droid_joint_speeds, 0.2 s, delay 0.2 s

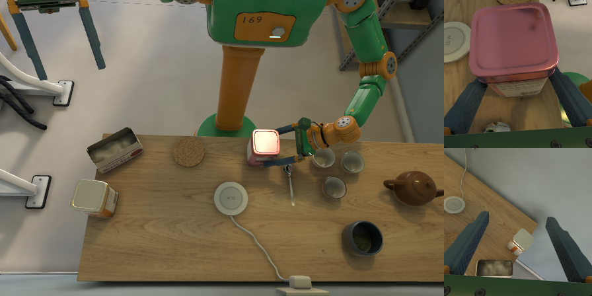R joints -31 80 92 101 -73 95 -26, 340 -357 418, 79 28 -55, 47 -85 25, 80. L joints 26 44 -44 96 -88 64 -68, 331 55 55, -1 -73 -68, -100 1 1, 80. Torso joints 823. Camera 642 -131 819, -38 6 -92, 0 100 7

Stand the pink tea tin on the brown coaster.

[0.00, 0.00, 0.00, 0.00, 0.00, 0.00, 0.00, 0.00, 0.02, -0.16, -0.08, -0.14, -0.09, -0.05, -0.02, 0.00, 0.000]
